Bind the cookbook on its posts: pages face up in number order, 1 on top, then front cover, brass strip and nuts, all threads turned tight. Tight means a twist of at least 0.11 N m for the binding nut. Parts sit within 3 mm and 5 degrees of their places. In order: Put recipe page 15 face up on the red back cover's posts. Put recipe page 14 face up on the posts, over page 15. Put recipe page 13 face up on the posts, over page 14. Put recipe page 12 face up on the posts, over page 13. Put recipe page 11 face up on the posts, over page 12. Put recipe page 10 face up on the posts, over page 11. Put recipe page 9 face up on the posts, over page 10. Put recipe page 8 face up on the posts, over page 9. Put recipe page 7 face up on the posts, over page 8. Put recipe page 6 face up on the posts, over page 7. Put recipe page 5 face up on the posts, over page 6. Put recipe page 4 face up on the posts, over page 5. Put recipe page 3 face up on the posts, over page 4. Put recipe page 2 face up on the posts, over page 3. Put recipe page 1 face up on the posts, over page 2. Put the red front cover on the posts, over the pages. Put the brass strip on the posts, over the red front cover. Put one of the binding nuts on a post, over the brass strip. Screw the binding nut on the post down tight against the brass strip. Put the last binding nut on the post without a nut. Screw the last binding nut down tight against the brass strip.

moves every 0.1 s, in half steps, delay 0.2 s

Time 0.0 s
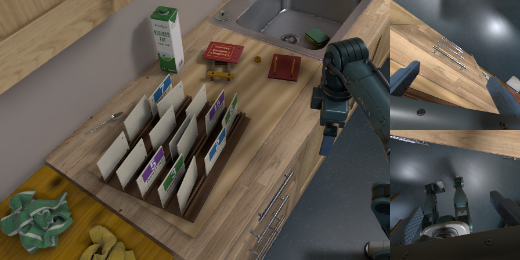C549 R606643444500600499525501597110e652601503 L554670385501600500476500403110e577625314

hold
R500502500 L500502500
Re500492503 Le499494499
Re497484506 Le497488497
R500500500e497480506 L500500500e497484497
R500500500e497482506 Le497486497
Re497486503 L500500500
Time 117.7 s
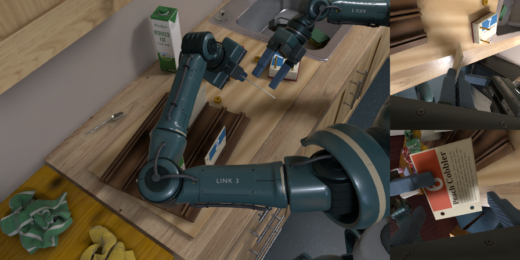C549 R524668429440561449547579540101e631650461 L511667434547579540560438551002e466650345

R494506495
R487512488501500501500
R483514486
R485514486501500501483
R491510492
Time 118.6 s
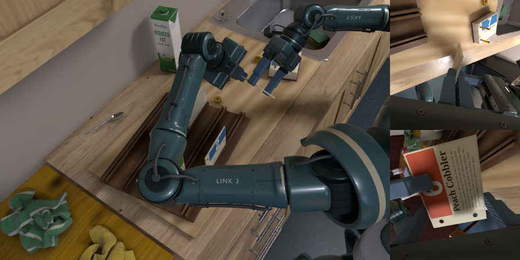C549 R521671426439561450546579540089e628652460 L511667434547579540560438551002e466650345

R500500500501500499493
R500500500501500499504
hold
R500500500500500500500
L500500500499500501511
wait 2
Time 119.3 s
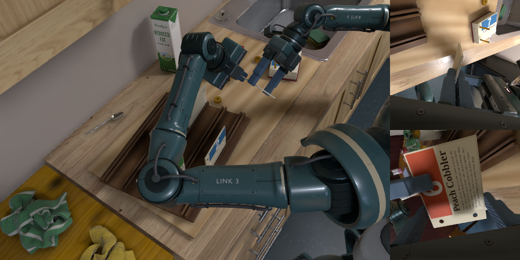C549 R521671426439562450546579540089e628651460 L511667434547578540560438551002e466650345

hold
hold
hold
L496492496500500500511
L487480490
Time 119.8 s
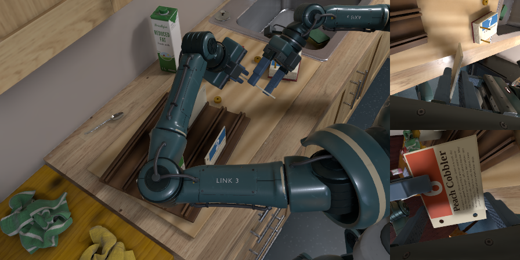C549 R521671426439562450546579540089e628651460 L511667434547579540560439551013e466650345

R502502504500504494500 L477464481499498499500
R505504510500508486500 L471454475496494499500
R511506521501512479500 L471464475489486498500
R515510531501516473500 L474480478481478496500
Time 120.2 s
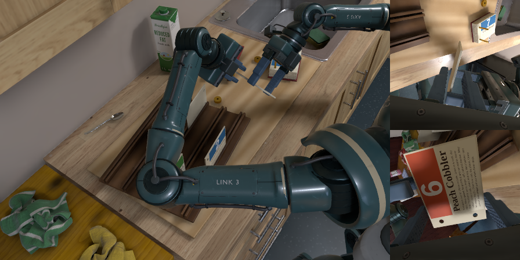C549 R521672427440563451550577539089e628651460 L508661431547579540559439552024e466649343

R520512540501518470500 L477496484479474496500
R523514549501520470500 L480506486477472498500
R529518560502520472500 L478512485477470498500
R532518571505520472500e507470501 L475514482479470496500e500498497
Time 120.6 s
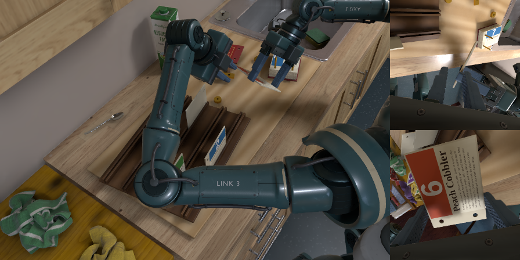C549 R525674436450576459571563531089e627643461 L502658426542584535545447572024e466645341

R535518580505522472500e506470500 L470518480479470496500e499492483
R539520584503522473500 L467520477480470498500
R541522588505522474500 L464520474482470499500
R539522589508524474500 L461522471480470501500
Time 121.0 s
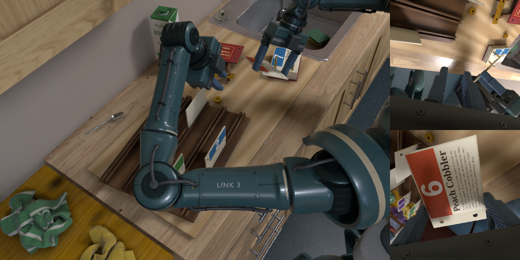C549 R532678451460586468586547521089e628639461 L496661422537588531528458586024e466645339

R541520591508526474500 L454526467480468501500
R539520587509524476500 L449528466482468499500
R536518581511524477500 L451526465482468499500
R535518574511526477500 L449528463483468501500
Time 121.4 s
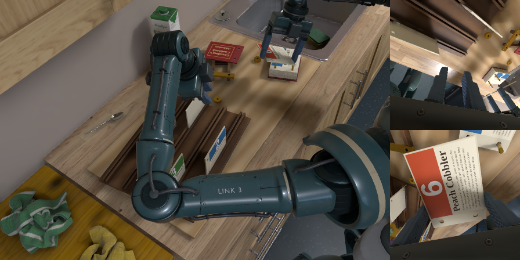C549 R542683473474594479596527504089e628636460 L485667415529592525503473596024e466644332

R530520564511526477500 L448528465484468502500
R526524554512526478500 L449526466483468503500
R520526543514526480500 L449526466483466503500
R517524535512524481500 L451528465486466503500
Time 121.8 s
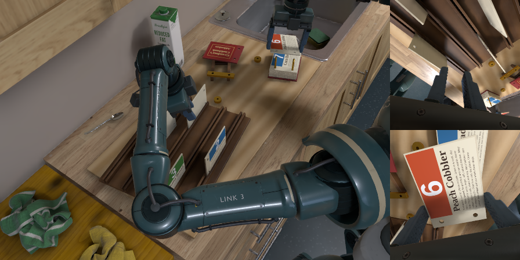C549 R548687486486599489599512488089e624634459 L476672408524595520482484597024e466644326

R512516525511520486500 L451526465486466503500
R506506514508514491500 L455524469486466503500
R504502507505508494500 L458522472487466505500
L462520473487466505500
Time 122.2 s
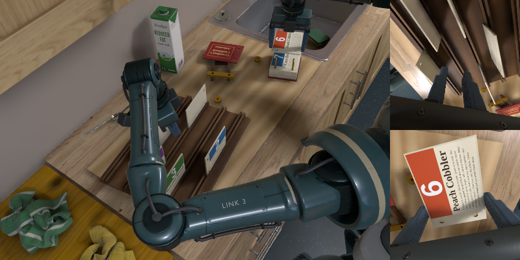C549 R552692493498600499596502472089e619635458 L465678400517597514457494590024e467644321

L467518477487466505500
L470516480489466506500
L474518481490466507500
L477520484490466507500
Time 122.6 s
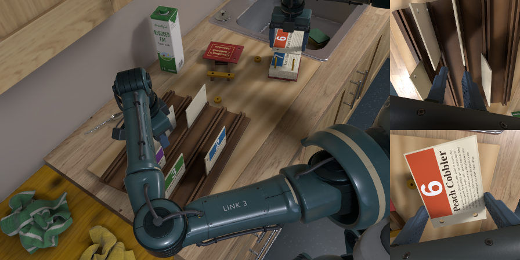C549 R552692494500600501595501470089e619634457 L456683394510599508433500574024e468644318

L481520488490466507500
L484518491490466507500
L490512493493472507500
L494504495496482504500
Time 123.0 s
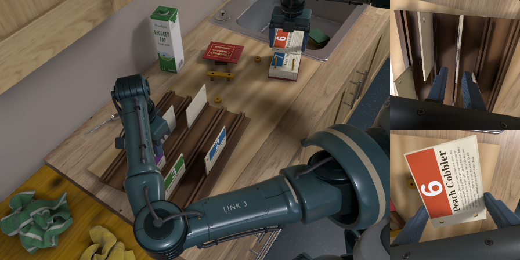C549 R552692494500600501595501470089e619634457 L452687391503600502416501554024e468644318

L497500497497490503500
hold
hold
hold
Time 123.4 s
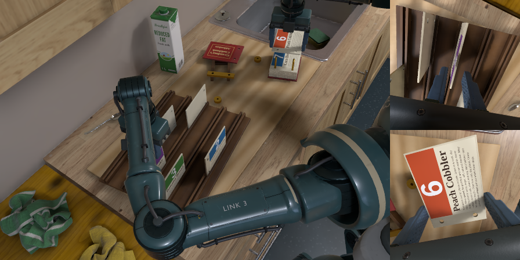C549 R552692494500600501595501470089e619634457 L451688390500600500411500546024e468645318

R498506496 L501514501500500500494
R495514490 L501528501
R495516487 L500538500
R497514489 L500538500
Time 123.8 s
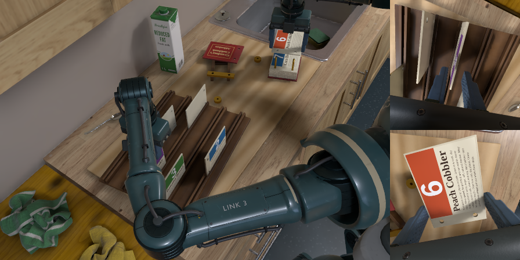C549 R552693493500600501595501470089e619634457 L451690390500600500411500546019e468645318

R498514493 L500530500
R500516497 L499518501500500500482
R500516500 L499510501
R499516501 L500506500
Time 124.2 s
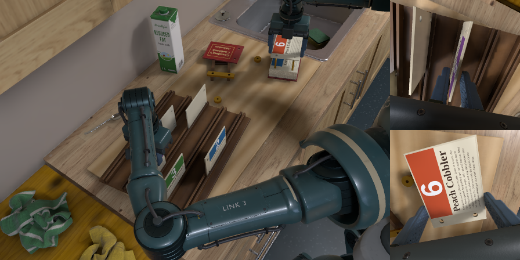C549 R551696491500600501595501470089e619636458 L451697390500600500411500546014e468646318

R499514501
R500512500
hold
R500502500
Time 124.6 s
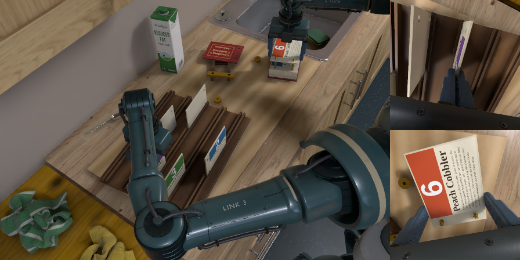C549 R551699491499600501595501470089e619638458 L451697390500600500411500546002e468646318

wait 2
R500508500 L500492500
R500514500 L500480500
R500522500 L500458500
R500524500 L500440500
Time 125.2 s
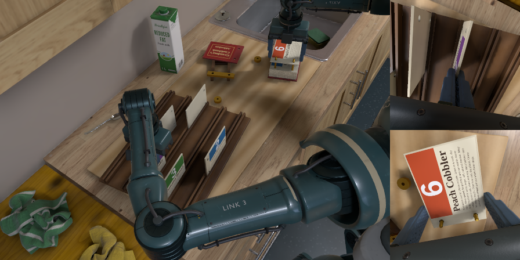C549 R551701491499600501595501470089e619638458 L451697390500600500411500546002e468646318

R500522500 L500432500e496488507
R500516500500500500512 L500434500e496488507
R500508500 L500452500e496492510
L500470500
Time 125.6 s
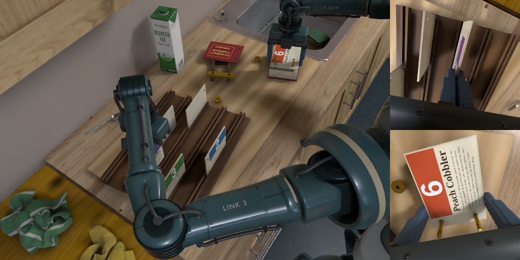C549 R551706491500600501595501470089e619641458 L451683391500600500411500546002e468643319

R499500499 L500486500
hold
R500500500
hold
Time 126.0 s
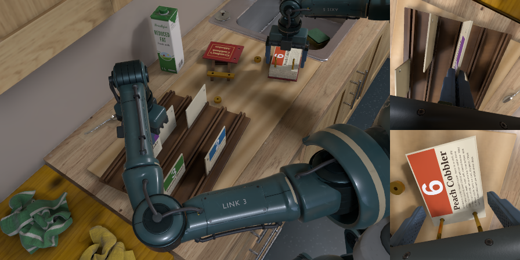C549 R551706491500600501595501470101e618641458 L451678390500600500411500546002e467643320

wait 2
R496484493500500503500 L507488507500500497500
R494464483502498507500 L519478518500498494500
R488438466502496513500 L536472534500494489500
R480420451502494518500e541452509 L552470549497492483500
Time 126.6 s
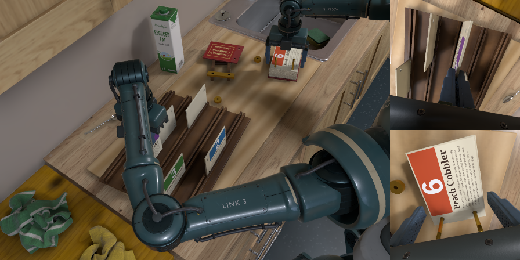C549 R550704490498600501596502471101e621639458 L452676392501600500411501546002e467643323

R473420436502494524500e545454507 L564480560496490477500
R469430425502492530500e548466507 L573492569496486472500
R466436419504490534500 L577494573493484469500e499498571
R465438418504490534500 L580494573493484469500e502492568
